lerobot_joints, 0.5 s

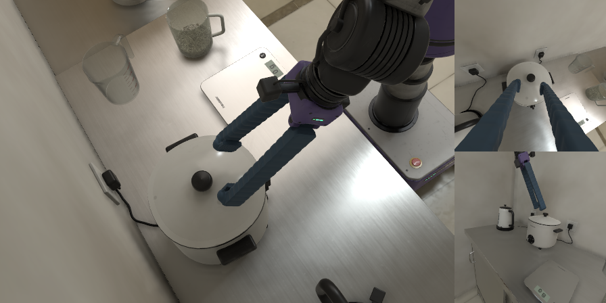R joints 65 33 95 -39 42 -101, 224 -813 1192, -27 -41 -87, -89 46 6, 76. Torso joints 309. Camera 556 -914 1979, -42 13 -90, 53 84 -12
{"j1.pos": 64.6, "j2.pos": 32.9, "j3.pos": 95.3, "j4.pos": -38.9, "j5.pos": 42.5, "j6.pos": -101.0, "grip.pos": 40, "t1.pos": 308.6}

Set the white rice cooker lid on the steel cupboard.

{"j1.pos": 70.2, "j2.pos": 33.5, "j3.pos": 91.7, "j4.pos": -28.4, "j5.pos": 40.2, "j6.pos": -114.4, "grip.pos": 40, "t1.pos": 308.6}
